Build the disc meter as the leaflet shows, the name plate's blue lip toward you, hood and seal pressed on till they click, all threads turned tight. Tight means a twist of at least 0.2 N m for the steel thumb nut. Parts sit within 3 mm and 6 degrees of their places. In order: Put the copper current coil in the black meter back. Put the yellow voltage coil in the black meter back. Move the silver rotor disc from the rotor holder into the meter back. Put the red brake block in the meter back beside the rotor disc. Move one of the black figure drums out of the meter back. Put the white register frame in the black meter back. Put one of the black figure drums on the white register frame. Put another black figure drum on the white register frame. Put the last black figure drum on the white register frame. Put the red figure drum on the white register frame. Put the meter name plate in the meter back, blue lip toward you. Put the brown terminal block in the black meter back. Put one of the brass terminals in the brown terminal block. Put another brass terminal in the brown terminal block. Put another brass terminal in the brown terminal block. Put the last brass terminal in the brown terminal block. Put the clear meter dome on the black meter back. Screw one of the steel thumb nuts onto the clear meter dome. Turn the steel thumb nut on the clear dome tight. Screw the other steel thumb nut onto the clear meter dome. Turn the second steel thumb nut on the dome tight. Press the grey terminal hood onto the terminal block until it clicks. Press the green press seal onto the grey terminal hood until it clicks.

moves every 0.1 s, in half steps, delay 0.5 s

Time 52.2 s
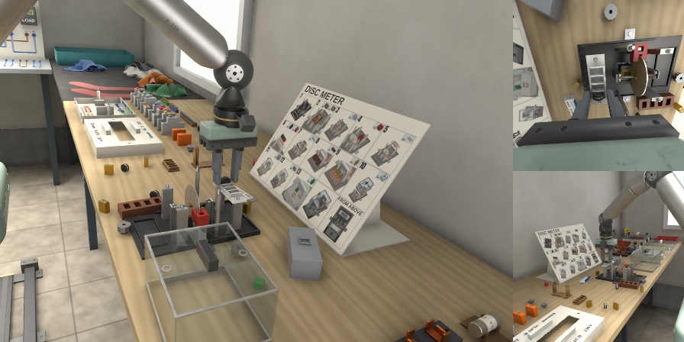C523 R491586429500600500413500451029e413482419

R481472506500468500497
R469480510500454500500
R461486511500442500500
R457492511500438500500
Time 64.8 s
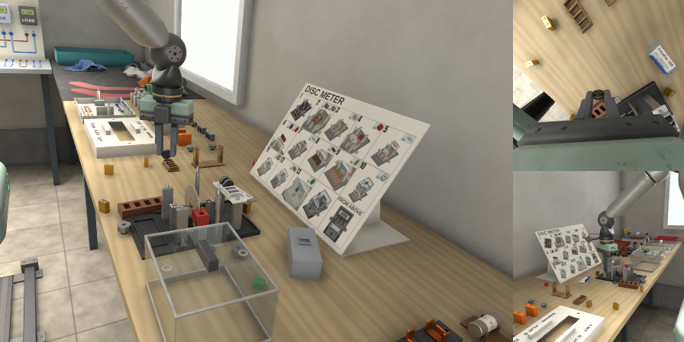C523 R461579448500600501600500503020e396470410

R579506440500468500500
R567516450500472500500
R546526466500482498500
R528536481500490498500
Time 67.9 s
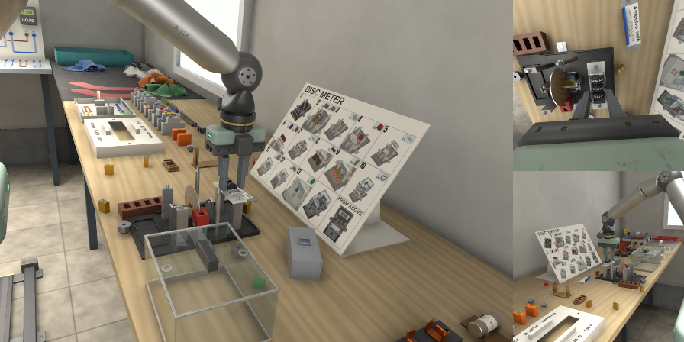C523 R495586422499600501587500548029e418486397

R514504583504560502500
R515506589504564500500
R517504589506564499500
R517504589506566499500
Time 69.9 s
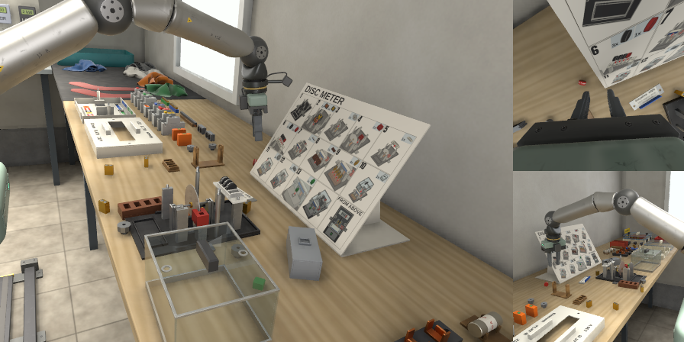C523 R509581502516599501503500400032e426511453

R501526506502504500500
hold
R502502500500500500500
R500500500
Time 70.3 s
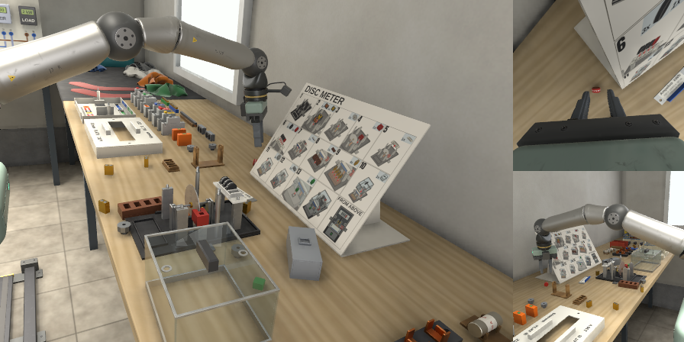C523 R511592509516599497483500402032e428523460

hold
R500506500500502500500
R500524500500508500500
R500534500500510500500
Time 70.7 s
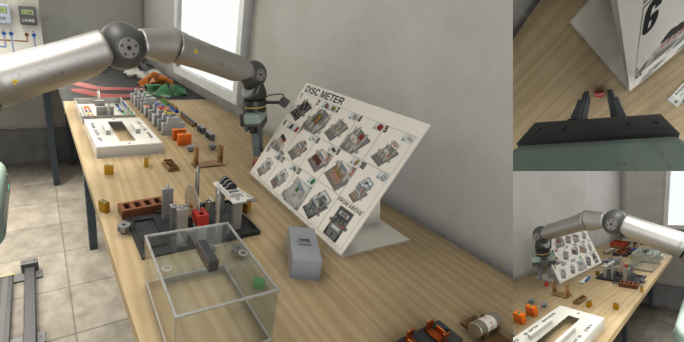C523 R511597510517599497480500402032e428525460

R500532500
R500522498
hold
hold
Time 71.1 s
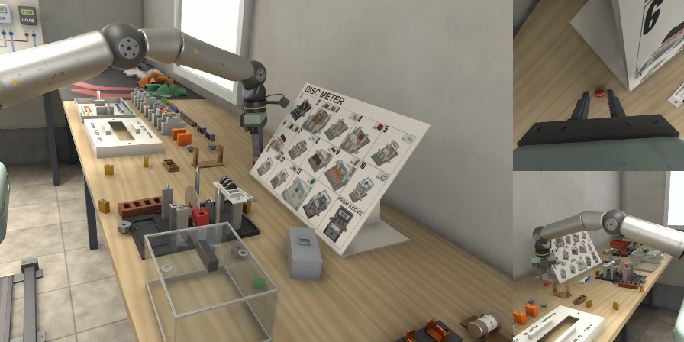C523 R511598510517599496479500402032e428526461

R500500500500500500479
hold
hold
hold
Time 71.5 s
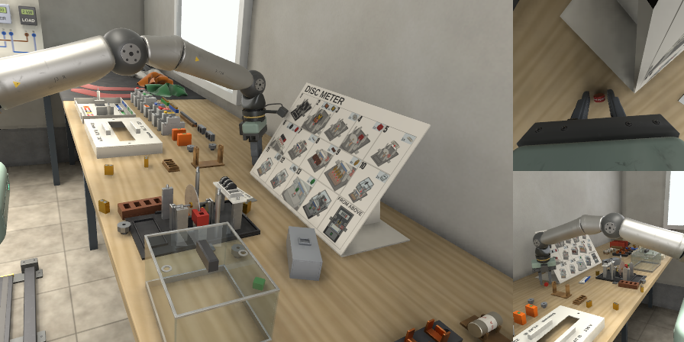C523 R511605510517599496475500403032e429528461

hold
hold
R500476500
R500448498
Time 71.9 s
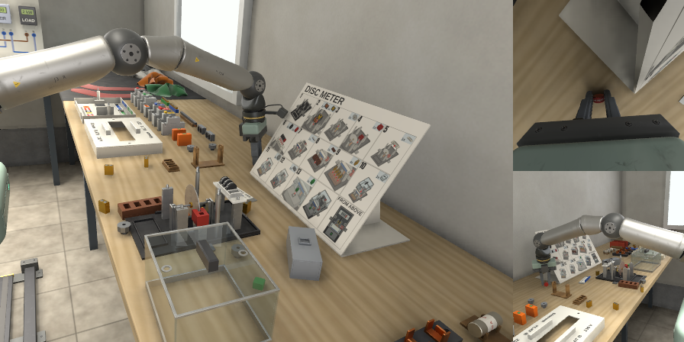C523 R511605510517599496475500403020e429528461

R496420484500504500500
R496408468500508500500
R492412449500514500500
R490430431498518500500
R485456409498522502500
R483478391500528502500
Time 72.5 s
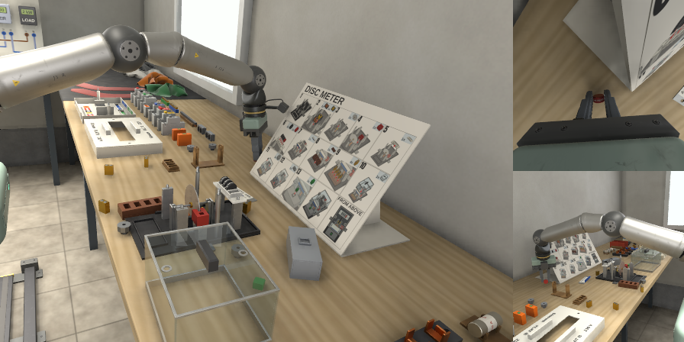C523 R511597509517599496475500403020e427522460

R484490381500532500500
R482494383500530500500
R482496381500530500500
R482496379500530500500
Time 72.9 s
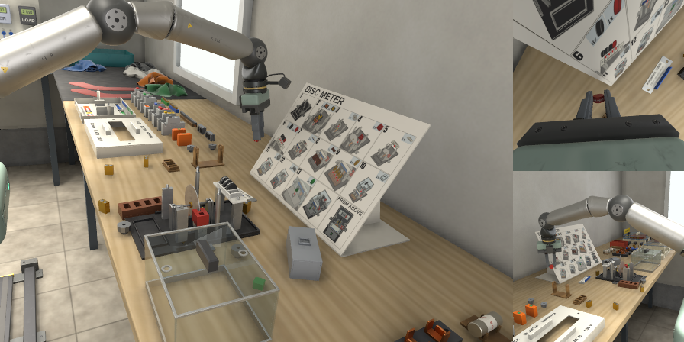C523 R508579493516599493462500408020e422505452

R482496381498530502500
R482496383498530502500
R482494383500530500500
R483494387500530500500
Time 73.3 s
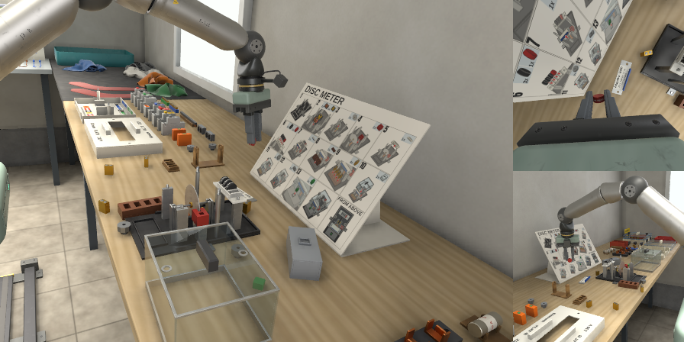C523 R505577470514599491443500418020e416491441

R484496399500526500500
R488500415498522500500
R491512439498516500500
R494528463500510500500
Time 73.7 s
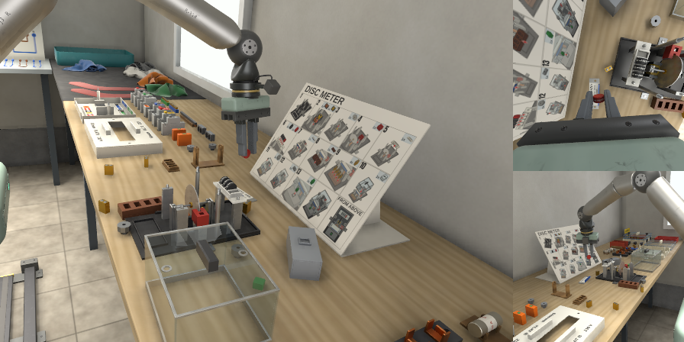C523 R501576443511599487425500433020e412484432

R496532482
R499526494500502500500
R500516500
hold
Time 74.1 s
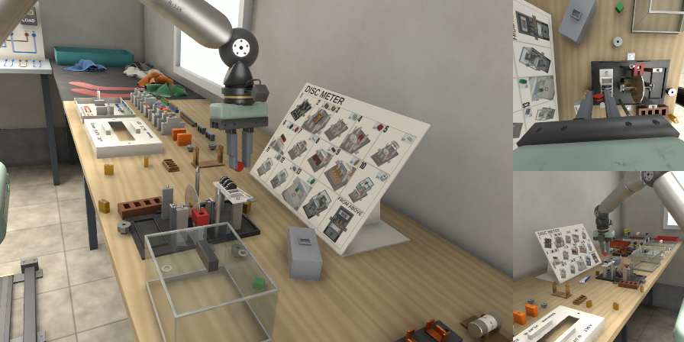C523 R498576422509598485414500449020e410481426

hold
hold
hold
R502502500
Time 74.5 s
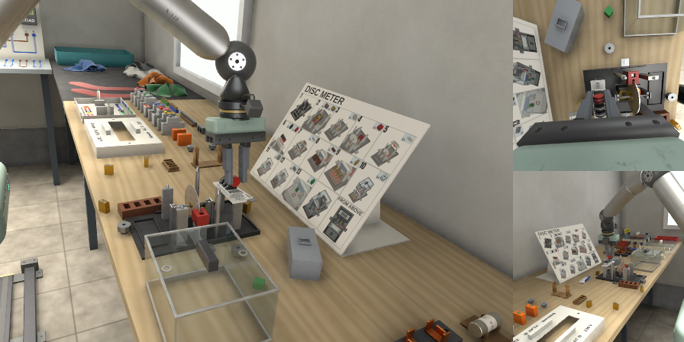C523 R497582418508599485412500452020e412482426

R502504500
R500508500
R500510500
R500512500
R500512500
R498514500
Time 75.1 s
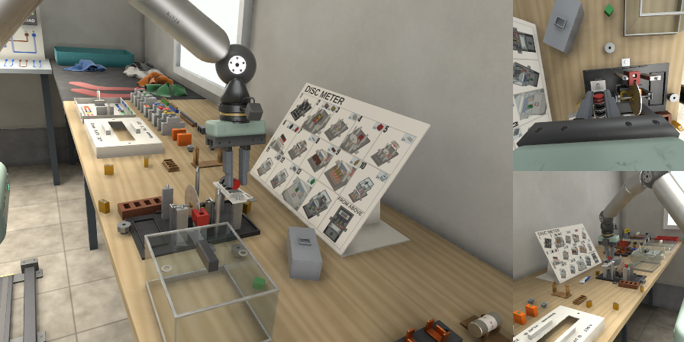C523 R497583418508599485412500452020e412482426

hold
hold
hold
hold
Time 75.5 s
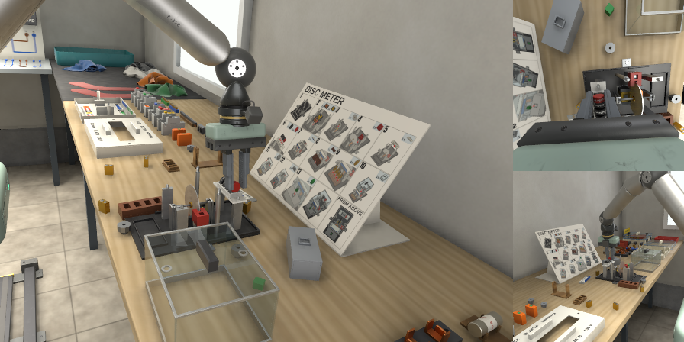C523 R497584418509598485412501452020e413483426

R500500502500502500510
R500500502500502500509
R500500500
hold
R500490500
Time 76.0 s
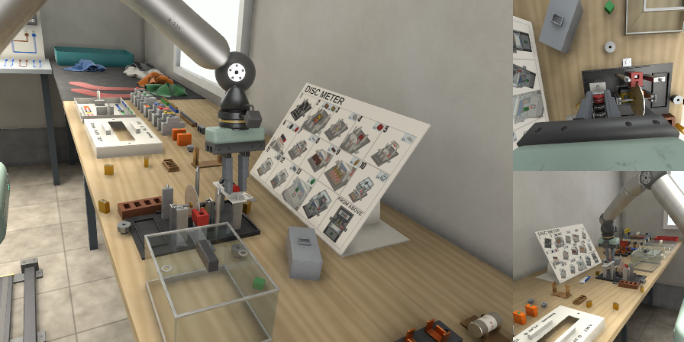C523 R497586418508599485412500452020e413483426

R500472500500498500500
R501462508
R499468526502496502500
R498482551506492503485
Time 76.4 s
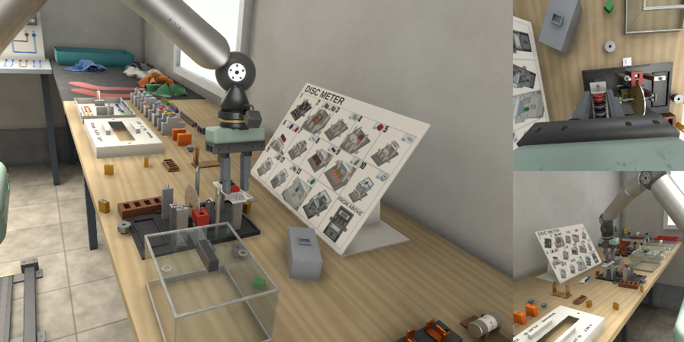C523 R497586418508599485412500453029e413483426

R499496577509490505500
R499512591509488507500
R496528589509488507500
R498544581509490507500
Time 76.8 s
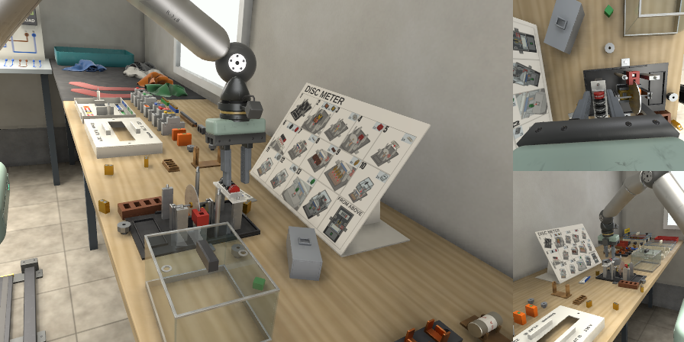C523 R497580420508599485413500451029e411482426

R499562573509492505500e532530516
R499570563507492505500
R498558549506492503500
R499544538504494502500
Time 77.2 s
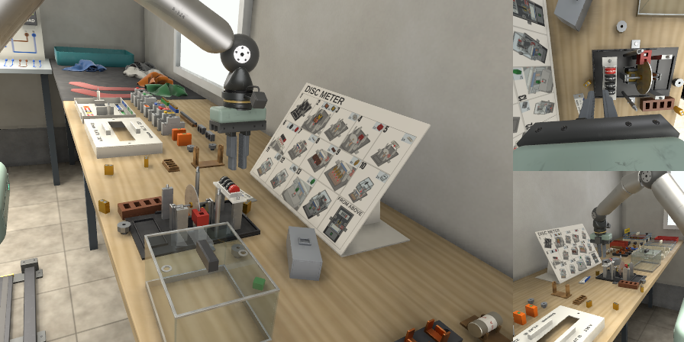C523 R497580437505600492417500444014e413484430

R499530526504498502500
R500518516
R498508504
R500502500500498500500
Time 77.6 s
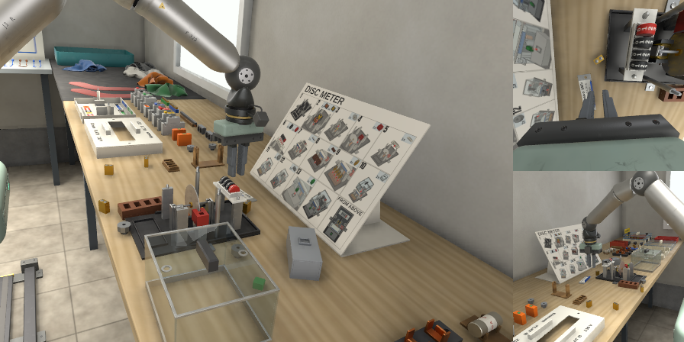C523 R496594452501600498421499439014e420491434

hold
hold
R500514500
R500530498
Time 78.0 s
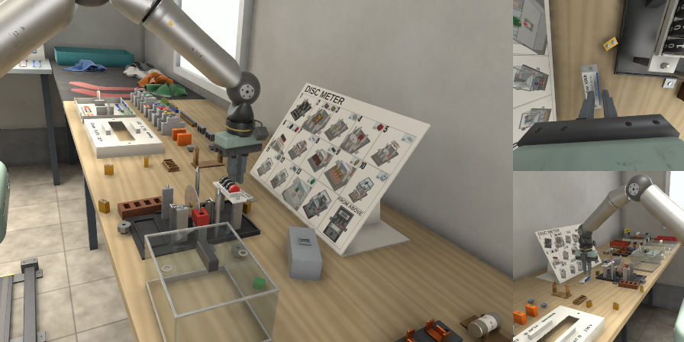C523 R496599457500600500422500438014e421494436

R500532498
R500522500
R500512500
hold
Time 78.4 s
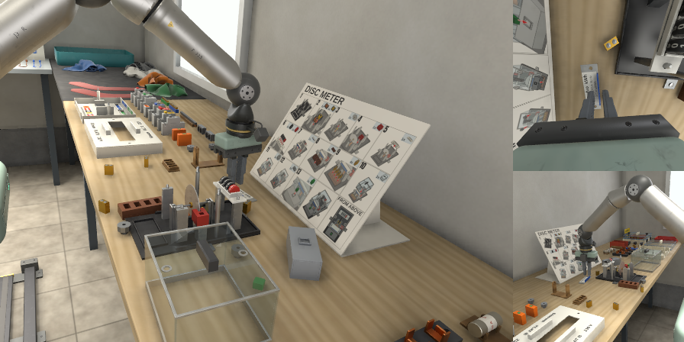C523 R496601457500600500422500437014e422495436

hold
R500500500500500500486
hold
hold
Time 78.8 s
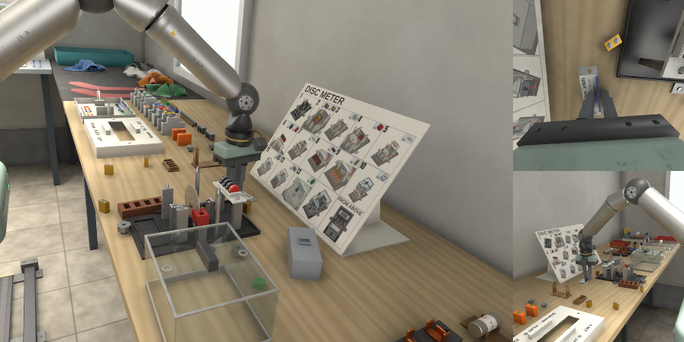C523 R496606457500600500422500437014e424497437

hold
hold
hold
R500476498
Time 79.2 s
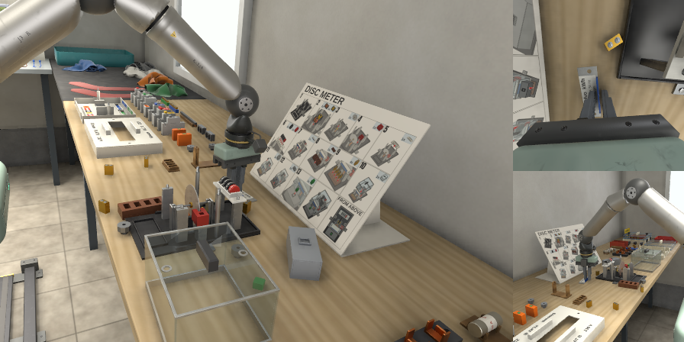C523 R496606457500600500422500437002e424497437

R495448495
R483426476500502500500
R472416455500506500500
R465410442500506500500
R458414436500506502500
R453432427500508502500
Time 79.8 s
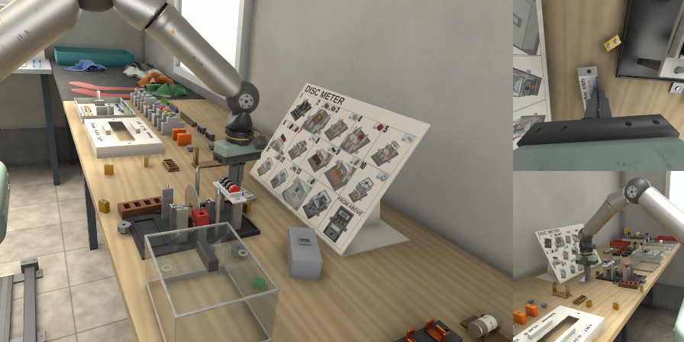C523 R496600457500600500422500437002e422494436

R448450416500508500500
R443470408500508500500
R438488405498510502500
R438502405498510502500
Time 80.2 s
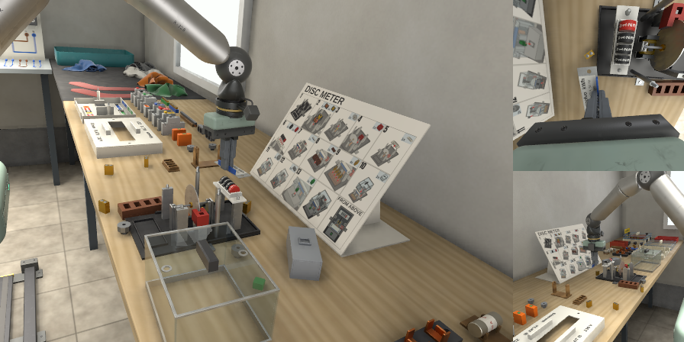C523 R488581445500600500420500440002e409481428

R445512414500508500500
R458524435500506500500
R472534455498506500500
R487536477
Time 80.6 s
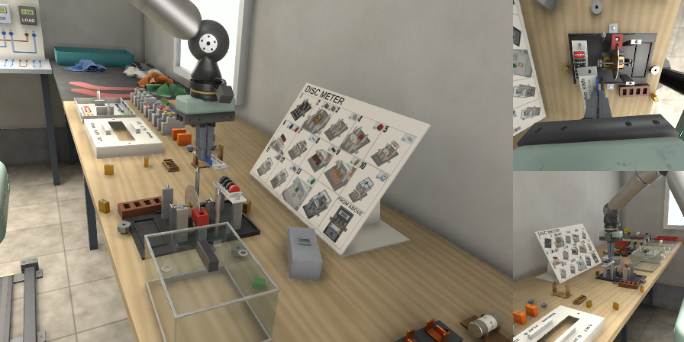C523 R473574422500600500415500447002e396471418

R495528493500500500500
R498516500
hold
hold
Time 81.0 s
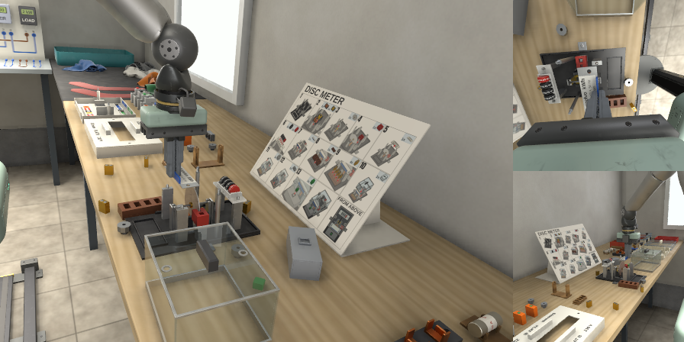C523 R465579409500600500413500451002e391469414

hold
hold
R502502500
R502506500
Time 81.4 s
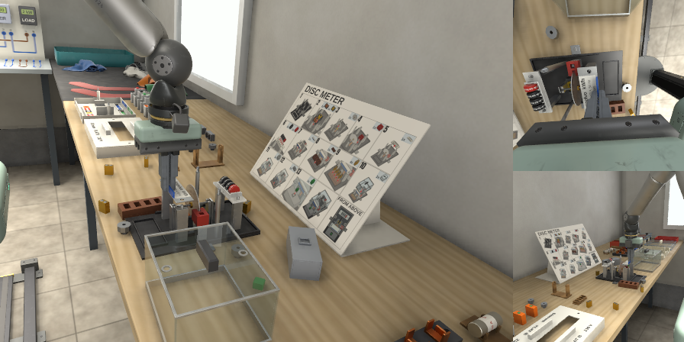C523 R465583409500600500413500451002e393469414

R500510500
R500512500
R500512500
R500510500
R500510500
R500510500
hold
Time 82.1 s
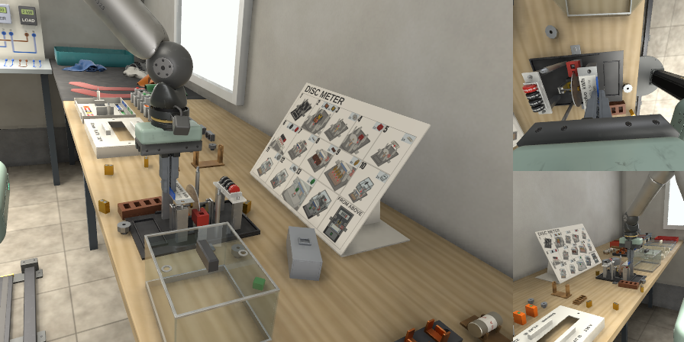C523 R465585409500600500413500451002e394470414

hold
R500502500500500500510
hold
hold
